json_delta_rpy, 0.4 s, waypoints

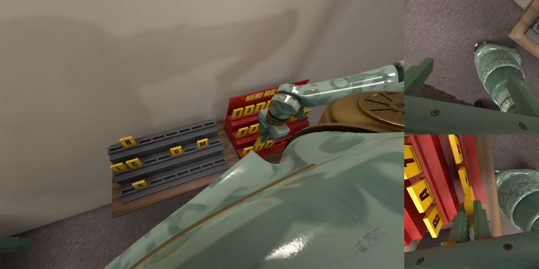R 195 -437 955, 0 0 -100, -95 33 0, 8. L 312 328 1070, 0 0 -100, 0 -100 0, 110. Base. Head -38 56. Camera 93 -44 1460, 44 -34 -83, -61 -79 0

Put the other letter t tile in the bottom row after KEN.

{"right": {"position": {"x": -48.9, "y": -122.6, "z": -21.2}, "rotation": {"roll": -0.4, "pitch": 0.4, "yaw": 0.0}, "grip": 0.00}, "left": {"position": {"x": 0.1, "y": 0.0, "z": -0.3}}, "base": {"forward": 0.1, "left": -0.2, "turn_left": 0.0}}
